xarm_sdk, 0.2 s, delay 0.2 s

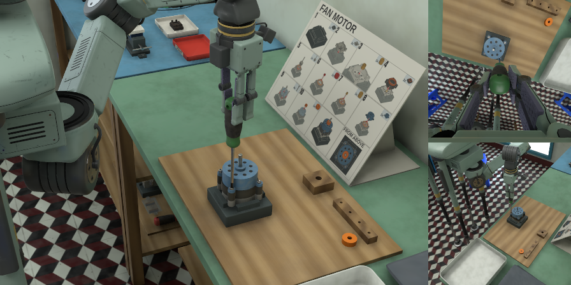R 542 -29 274, 0 0 -100, 28 -96 0, 31. Base. Camera 122 -944 864, 32 77 -55, 92 -38 0
arm.set_servo_cartesian([542.2, -29.0, 273.8, -179.8, -0.1, 16.4])
arm.set_gripper_position(219)
base.move(0.0, 0.0, 0.0)

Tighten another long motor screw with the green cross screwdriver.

arm.set_servo_cartesian([541.6, -30.8, 271.8, -180.3, -0.1, -33.4])
arm.set_gripper_position(156)
base.move(0.1, 0.0, 0.0)
